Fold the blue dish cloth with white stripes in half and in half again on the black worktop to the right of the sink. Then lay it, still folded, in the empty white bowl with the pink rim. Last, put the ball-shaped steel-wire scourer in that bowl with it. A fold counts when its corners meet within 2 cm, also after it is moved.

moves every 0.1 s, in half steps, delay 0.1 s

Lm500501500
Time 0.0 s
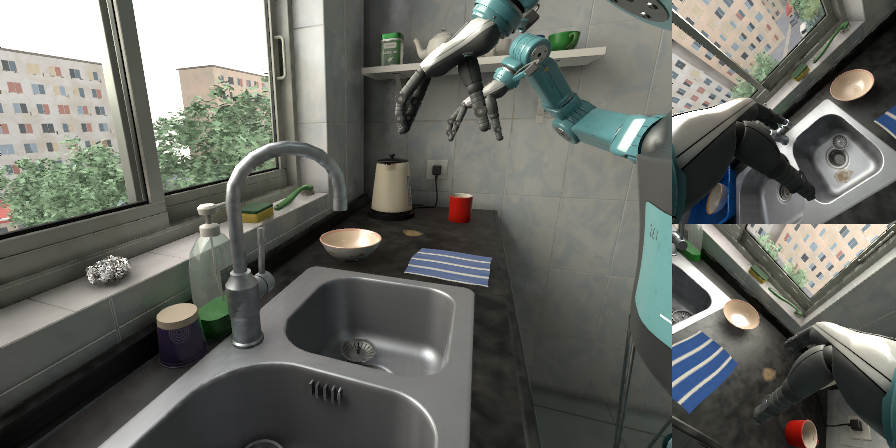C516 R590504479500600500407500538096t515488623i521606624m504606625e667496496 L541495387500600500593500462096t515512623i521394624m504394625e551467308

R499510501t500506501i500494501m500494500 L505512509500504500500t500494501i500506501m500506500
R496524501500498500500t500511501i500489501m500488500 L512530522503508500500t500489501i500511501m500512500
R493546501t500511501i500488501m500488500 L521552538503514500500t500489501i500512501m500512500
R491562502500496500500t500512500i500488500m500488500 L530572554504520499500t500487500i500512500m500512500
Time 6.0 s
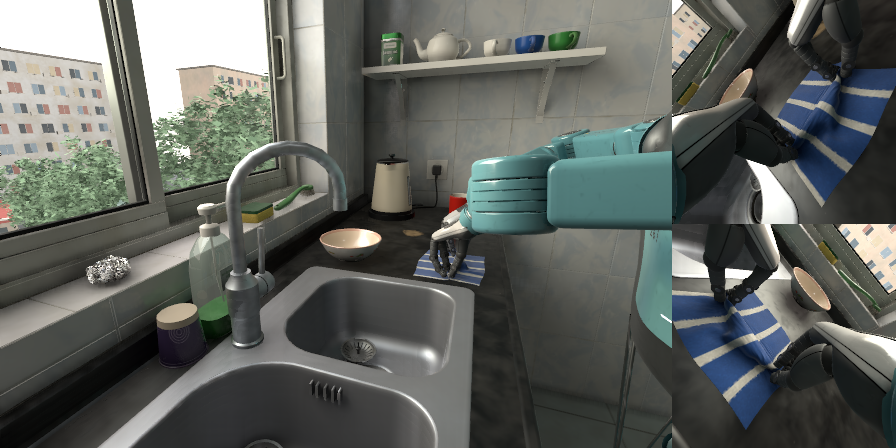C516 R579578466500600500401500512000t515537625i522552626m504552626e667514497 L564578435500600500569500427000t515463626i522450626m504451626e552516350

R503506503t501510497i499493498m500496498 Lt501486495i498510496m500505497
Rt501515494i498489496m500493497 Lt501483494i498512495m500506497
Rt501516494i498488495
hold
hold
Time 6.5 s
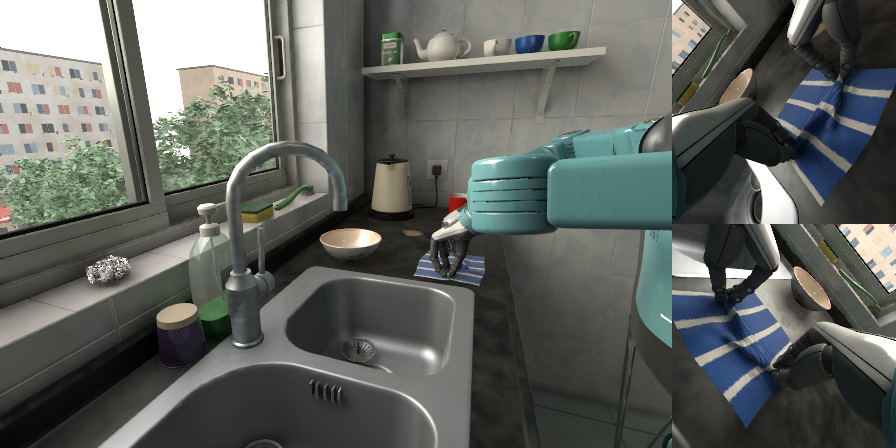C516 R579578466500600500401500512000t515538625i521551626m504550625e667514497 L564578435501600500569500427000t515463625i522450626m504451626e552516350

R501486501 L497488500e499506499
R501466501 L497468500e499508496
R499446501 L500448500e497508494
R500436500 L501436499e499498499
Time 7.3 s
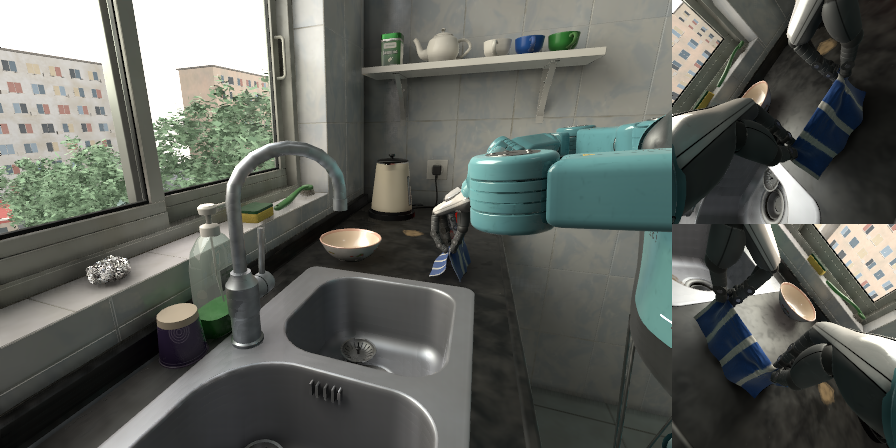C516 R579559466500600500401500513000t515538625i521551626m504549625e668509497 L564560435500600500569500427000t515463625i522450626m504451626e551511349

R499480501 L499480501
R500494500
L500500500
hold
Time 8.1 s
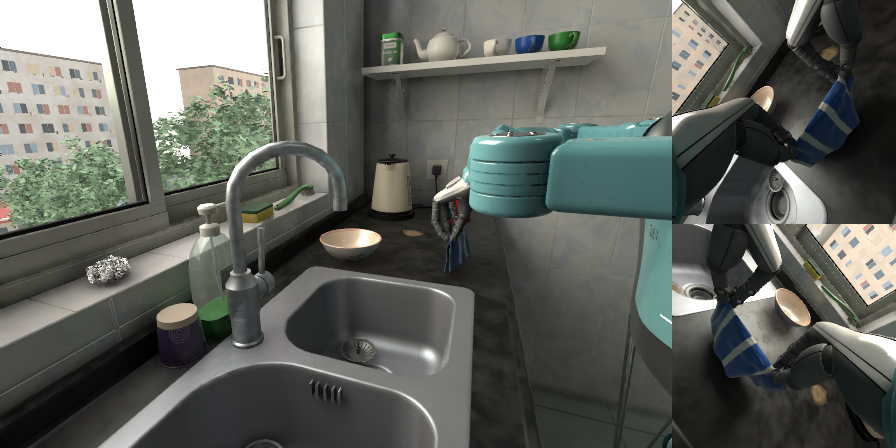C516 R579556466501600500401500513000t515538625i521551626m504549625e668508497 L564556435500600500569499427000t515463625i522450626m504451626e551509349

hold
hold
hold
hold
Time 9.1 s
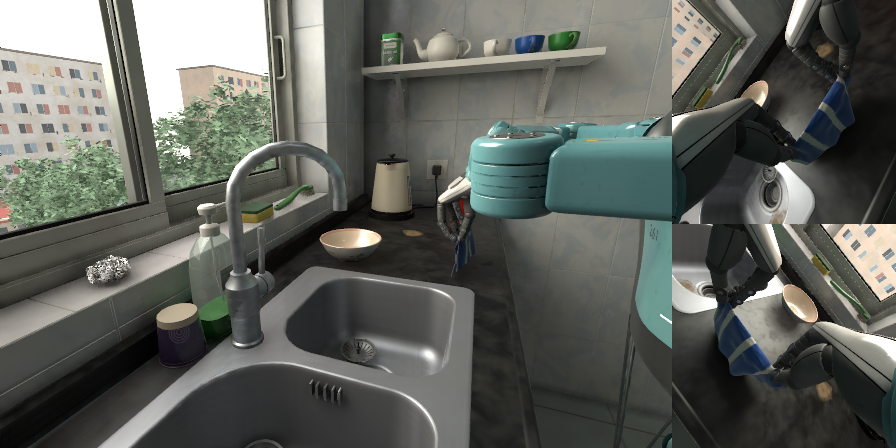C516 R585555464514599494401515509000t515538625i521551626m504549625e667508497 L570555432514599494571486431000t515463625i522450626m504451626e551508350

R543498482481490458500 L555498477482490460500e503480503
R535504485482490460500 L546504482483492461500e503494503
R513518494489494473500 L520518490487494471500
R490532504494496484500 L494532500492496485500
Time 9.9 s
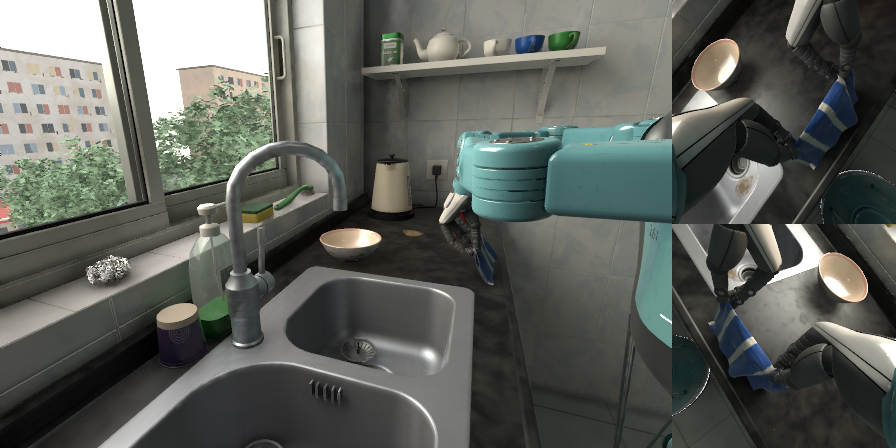C516 R584564464543589484410544498000t515538625i521551626m504549625e653510497 L572564431543589483567456439000t515462625i522450626m504451626e553512352

R444530521 L444530521
R444530521 L444532521
R444532521 L445532520
R448532520 L447530519
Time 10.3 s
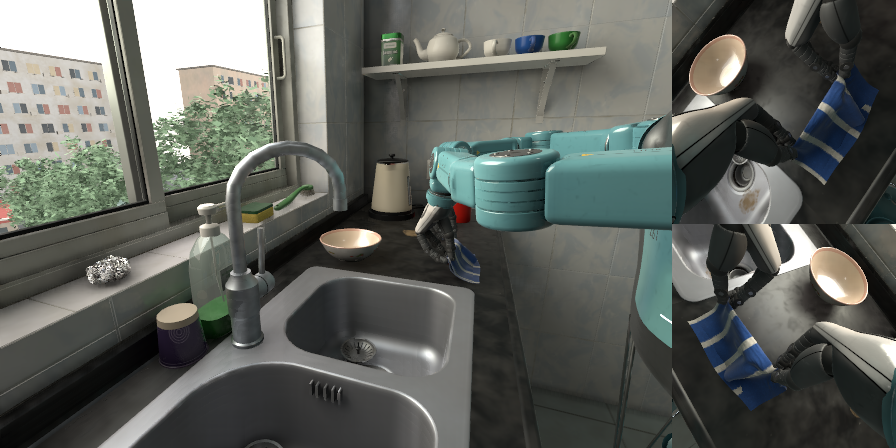C516 R571570468543589484410544498000t515538625i521551626m504549625e642514495 L559571436543589483567456439000t515462625i522450626m504451626e555516355

R454528518e462506488 L454528518
R464522514 L464522514
R480512508 L480512508
hold
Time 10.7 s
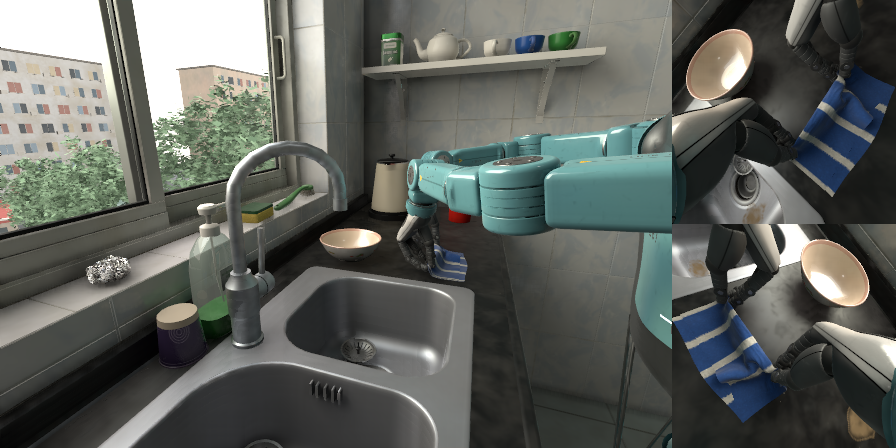C516 R564575471543589484410544498000t515538625i521551626m504549625e636515493 L552575439543589483567456439000t515462625i522450626m504451626e559518360

hold
R500500500
Ri499489496
Rt501507497i500497498m500503499 Lt501492497i498503499m500498499
Rt500491500i501516502m500516501 Lt500507499i499488501m500485500
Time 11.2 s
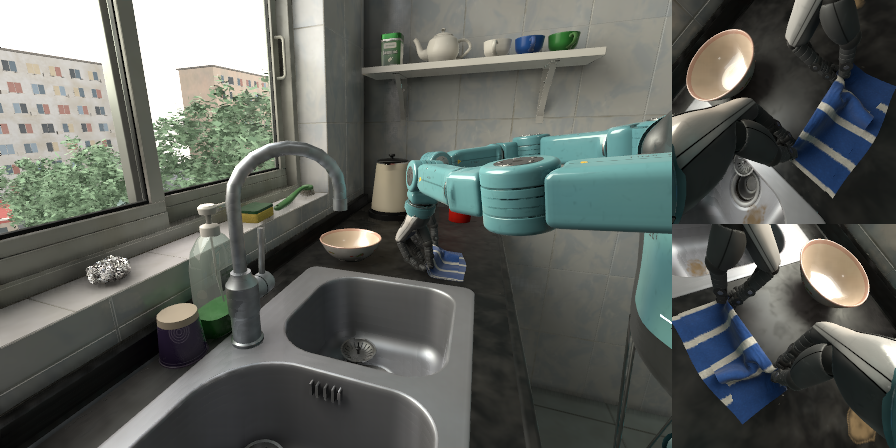C516 R564575471543589484410543498000t515538625i521551626m504549625e636515493 L552575439543589484567457439000t515462625i522450626m504451626e559518359

Rt500481500i500523500m500521501 Lt500517499i500480500m500480500
Rt500479499i500525500m500522500 Lt501520500i500477500m500477500
Rt500485499i500516498 Lt500514500i500483499
Rt500494499i500508498 Li499492499
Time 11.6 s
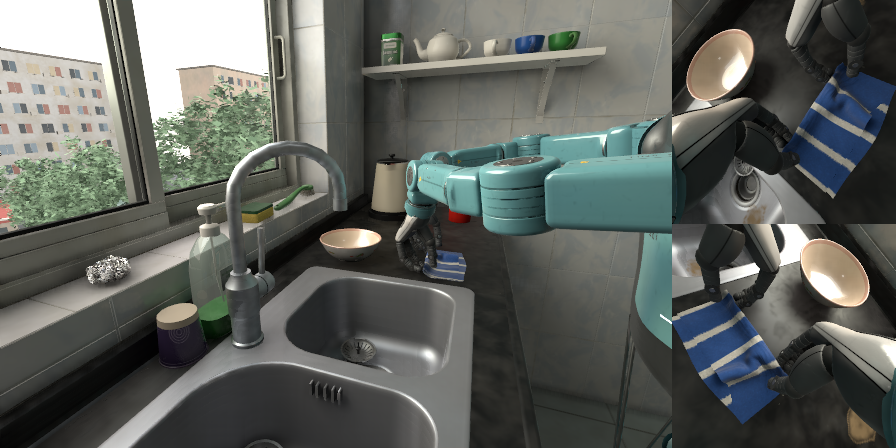C516 R564575471543589484410543498035t515521624i521571626m504571625e636515493 L552575439543589484567457439033t515478624i522430626m504430626e559518359

Rt500499500i500502499m500503500 Lm500498500
hold
hold
R500498500 L500498500
R496488501 L496490501
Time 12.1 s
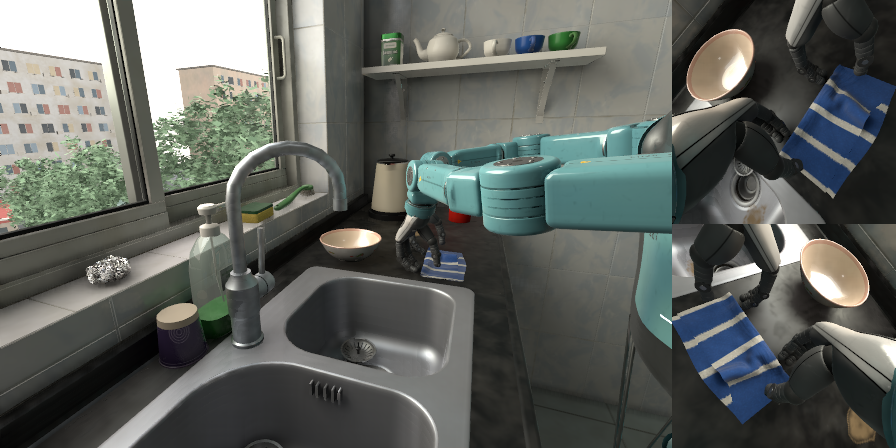C516 R564575471543589484410543498043t515518624i521576625m504576625e636515493 L552575439543589484567457439041t515481624i521426625m504425625e559518359

R493476504 L491478502
R490470504 L490470504
R493468504500502500500 L491468505
R494468505501502501500 L495472507501502501500
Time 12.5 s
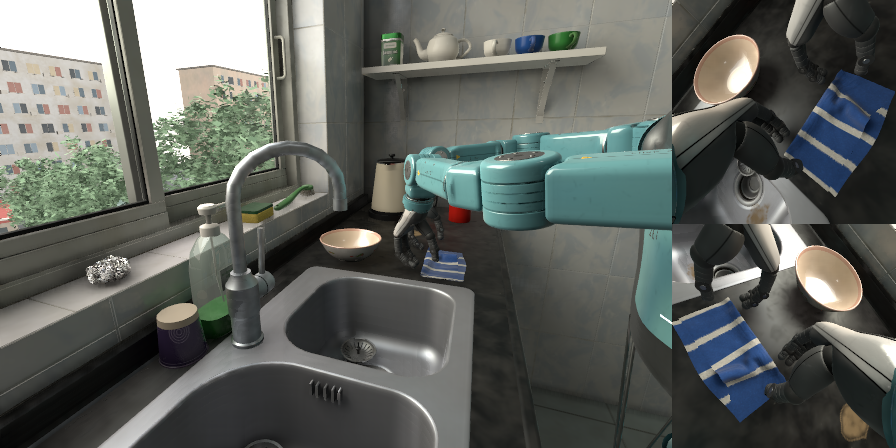C516 R562570472543589484410543498043t515518624i521576625m504576625e634513492 L550570440543589484567457439041t515481624i521426625m504426625e559515361

R501470507503502503500 L501478510501506501500
R510470508504506507500 L507484510507520505500e499486501
R518470508507510510500 L512488510512532508500
R528468510508512515500 L516492512515542511500
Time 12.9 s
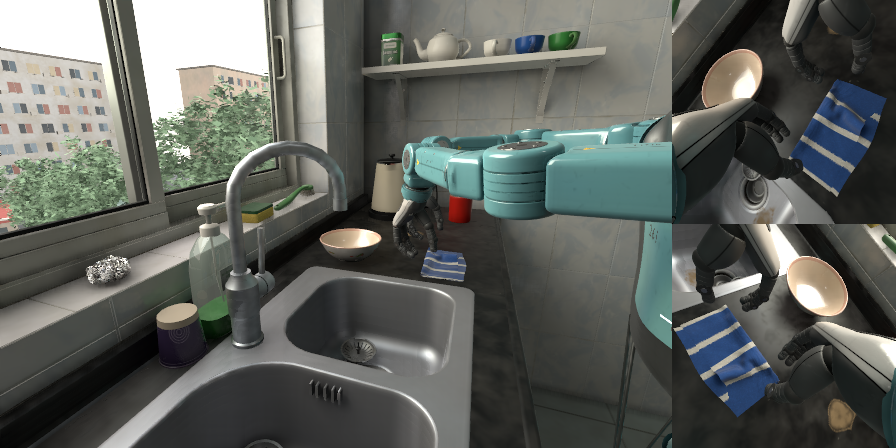C516 R563564474539591485408540503043t515518624i521576625m504576625e639510494 L550566442538591483561461431041t515481624i521426625m504426625e559512360

R536468513509514516500 L523494517518550511500
R542466513511516517500 L527496518518554511500
R542464510511516517500 L529496517519554512500
R542464513511516517500 L529496517519552512500
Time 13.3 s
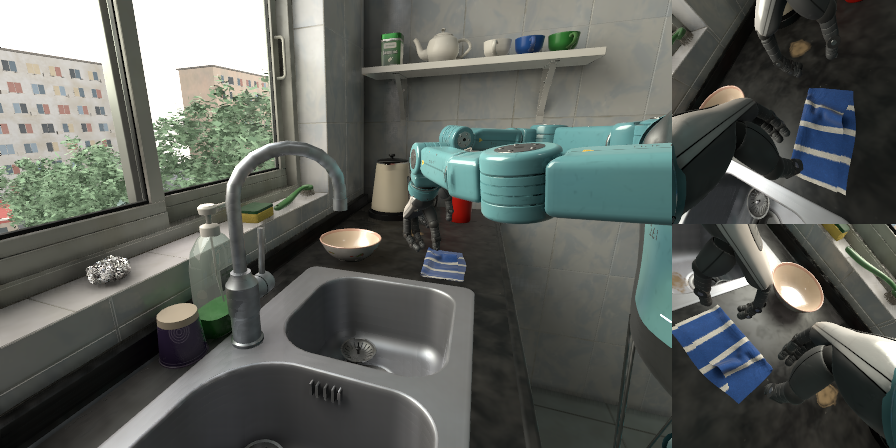C516 R570557476525596488405527515043t515518624i521576625m504576625e653508497 L555565445524595483534475409041t515481624i521426625m504426625e558515358

R542466513511516517500 L529498517519552512500e496500496
R542466513511516517500 L529498517518554514500e497494497
R541466512511516517500 L528496515518552514500e500502500
R538468512509514516500 L528498515518550511500e503512503
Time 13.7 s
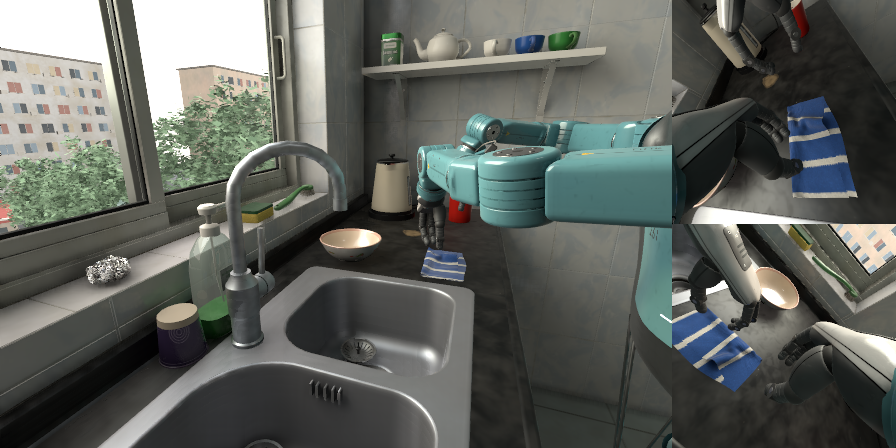C516 R579549479511599494405512529043t515518624i521576625m504576625e668506497 L561564449509599490497490401041t515481624i521426625m504426625e557515358

R535470512508512515500 L525498512517546509500e504506504
R528478510507510510500 L519498509512536508500e504498504
R517486506505508506500 L512498508508524506500e504496504
R508494503503504503500
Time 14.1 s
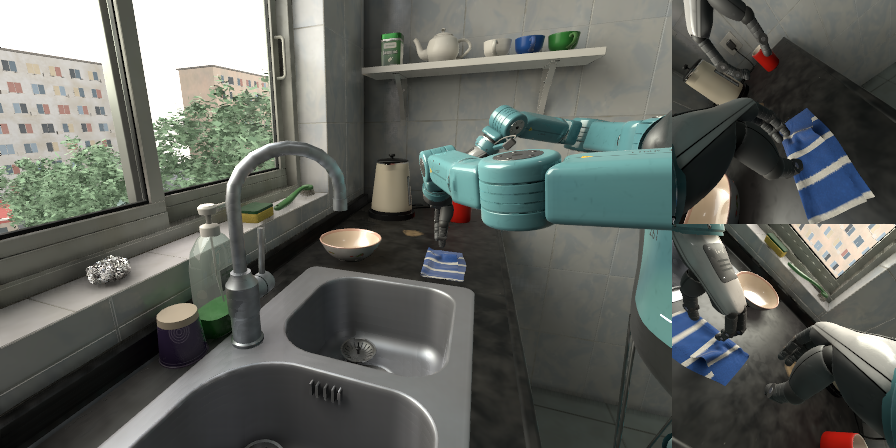C516 R585544481500600499407501537043t515518624i521576625m504576625e677505496 L565564452500600499468500405041t515481624i521426625m504426625e558515359

hold
L500500500500500500500
hold
R497504500 L501502499
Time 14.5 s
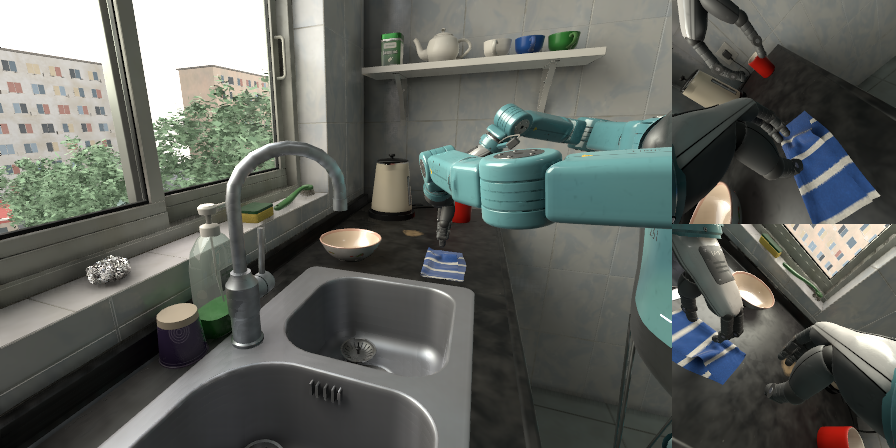C516 R586543482499600500408499538043t515518624i521576625m504576625e678505496 L565564452500600500465500406041t515481624i521426625m504426625e558515359

R492518491501500501500 L502506493
R482534481503502506500 L501510486
R472554472504502507500 L501516477
R465568464504504510500 L501522472
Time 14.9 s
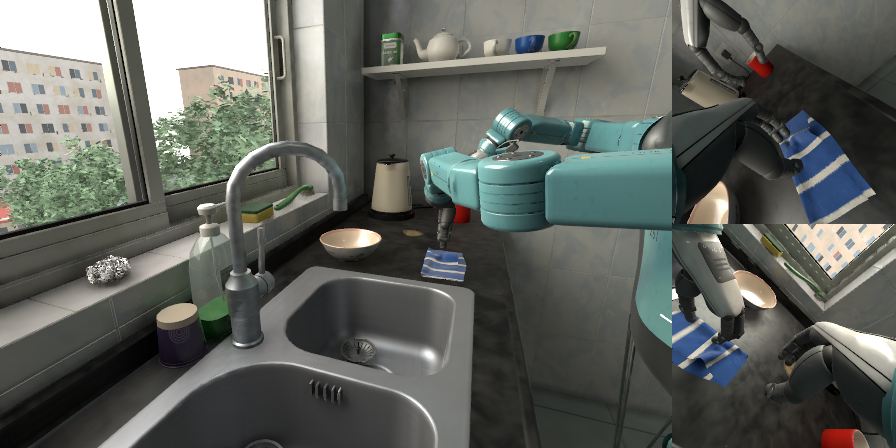C516 R583548479497600502408497539043t515518624i521576625m504576625e674507496 L566565450500600500465500406041t515481624i521426625m504426625e556517356

R464576460505504512500 L501526469499502499500
R464576460505504512500 L503524470
R468568465504502510500 L503522476
R474558472504502510500 L501520480499500501500
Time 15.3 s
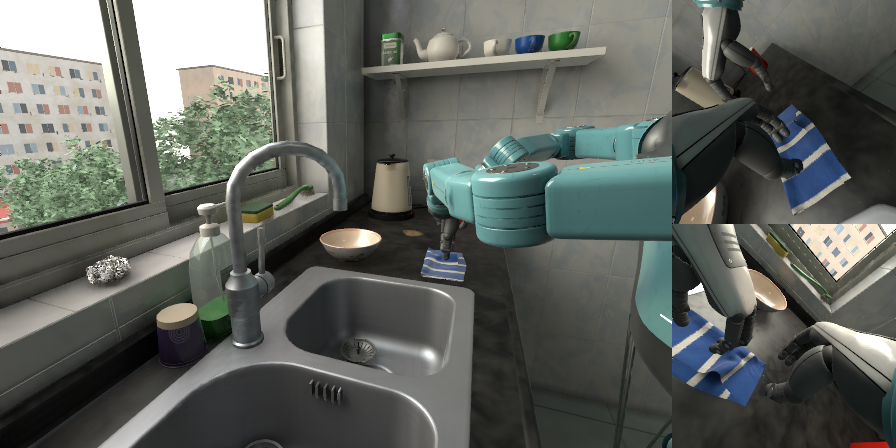C516 R575564471490599505410488541043t515518624i521576625m504576625e664513497 L566571444500600500464500407041t515481624i521426625m504426625e553520350

R484548482e468518497 L502524485
R491542490 L501530489
R495534494 L500530492
R500530497 L500526494
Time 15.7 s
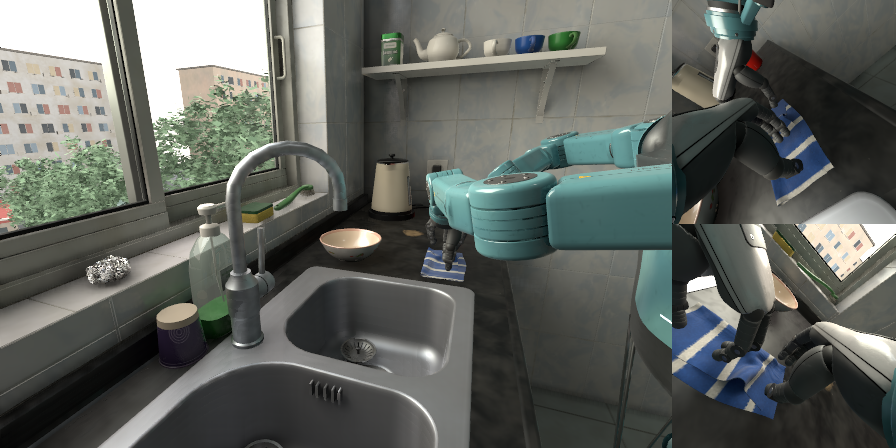C516 R571574467486599507410485542043t515518624i521576625m504576625e659517497 L566576441500600499464499407041t515481624i521426625m504426625e552523348

R501518499
L499506499
hold
hold
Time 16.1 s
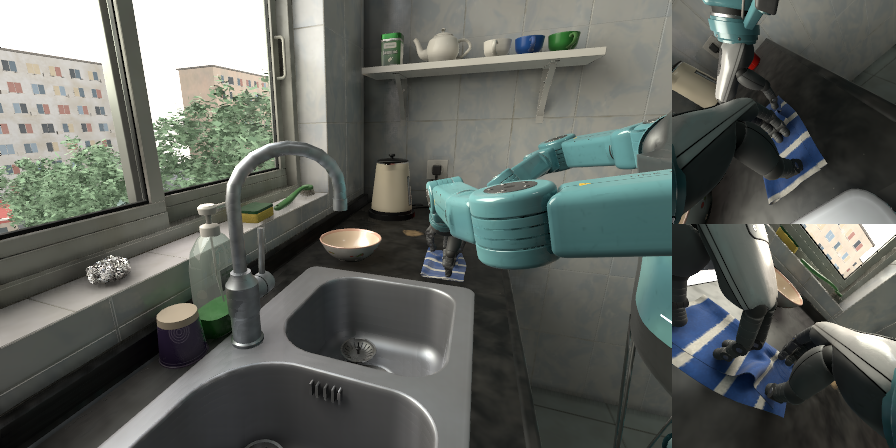C516 R571577467486599507410485542042t515518624i521576625m504576625e658518497 L567578440500600500464500407040t515481624i521426625m504426625e552524348

R499502501t501499501 Lm501500500
R500502503 L499508499i501500501
R503502506
R502502509 Lt501499501
R504502513 L500508500m500499501
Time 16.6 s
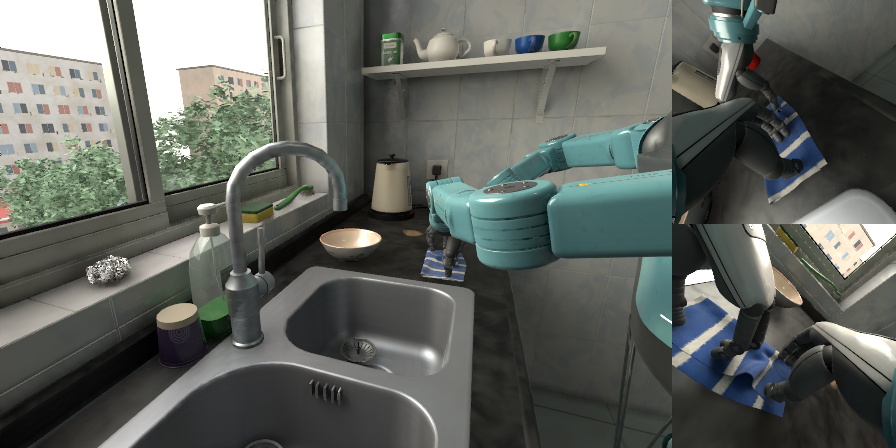C516 R572577468486599506410485542043t517518625i521576625m504576625e659517497 L566578440500600500464500407040t515481624i521426626m505426625e552524347

R504502516
R504504516t498499500 Lt500499500
R504504513
R504502513 Lm499499500
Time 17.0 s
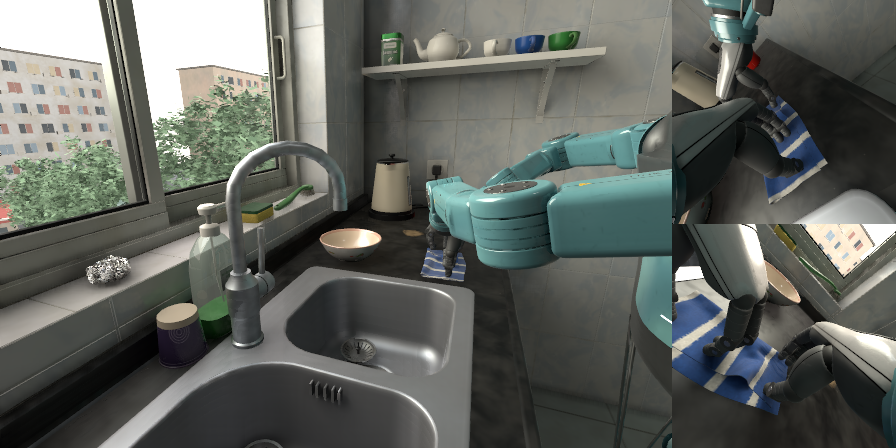C516 R572577470486599506410485542043t517518625i521576625m504576625e661517497 L566578440500600500464500407040t515481625i521426626m505426626e552524348

R502502511t497499500
hold
Li500499500
hold
Rt497499499
R501500504 L499506499t500499499
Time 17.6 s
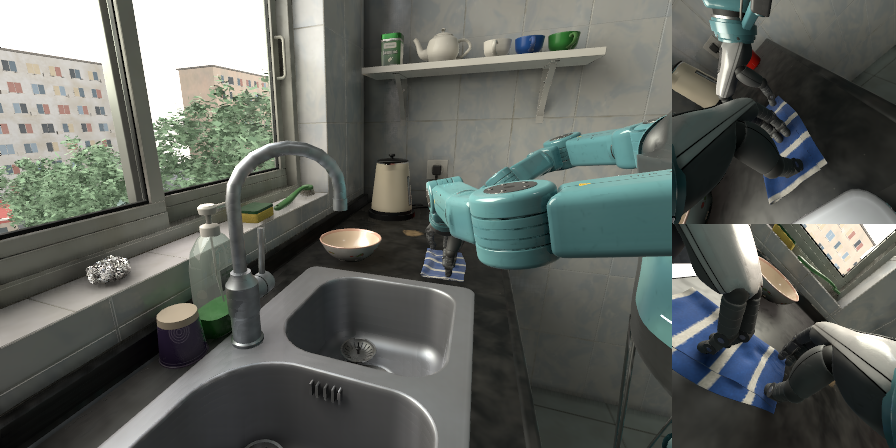C516 R572577471486599506410485542043t515518625i521576625m504576625e662516497 L566578440500600500464500407040t515481625i521426626m504426625e552524348

R501484504 L499492499i500499500m500499500
R501462501 L500474500
R507444505499500499500t501500500 L501464507e500474508
R515434511499498496500 L502466517t500501501m500501500
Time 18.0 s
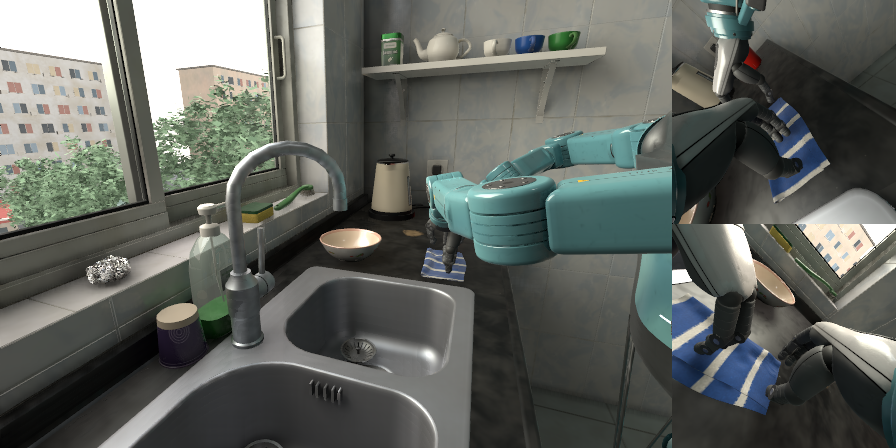C516 R573570472487599506410485542044t513517624i521576625m504576625e664514497 L566574441500600499464499407040t515480624i521425626m504425625e552521348

R526426525498496491500t502501500 L502474528i500501500
R537420534495496488500 L503480536
R541418536494496487500 L502484538
R540422532494496487500 L502486538
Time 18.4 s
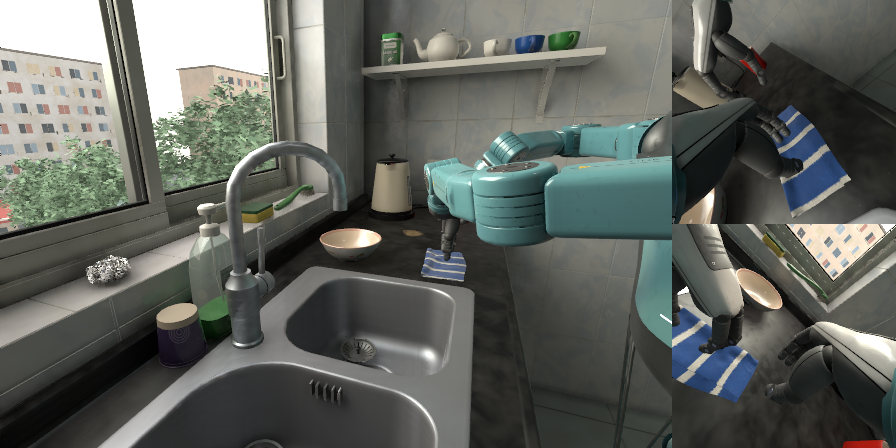C516 R581553478494600503408493540043t515518624i521576625m504576625e674508496 L567569448500600499464499407040t515481625i521426626m504426625e556518355

R530440524495496488500 L501490531500498500500
R522460518498498491500 L500494521
R511478509
hold
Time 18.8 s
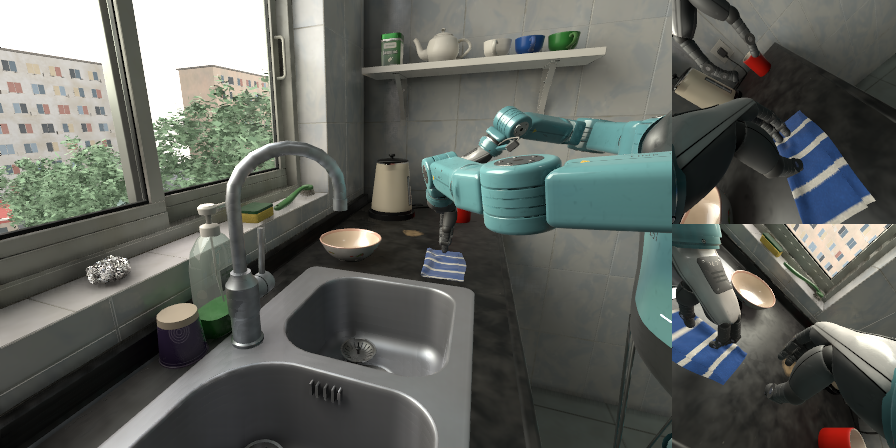C516 R586543482500600501408500538043t515518624i521576625m504576625e678506496 L567567452500600499465499406040t515481625i521426626m504426625e559517360

hold
hold
L500500500
L500502500
L499516501500502500500
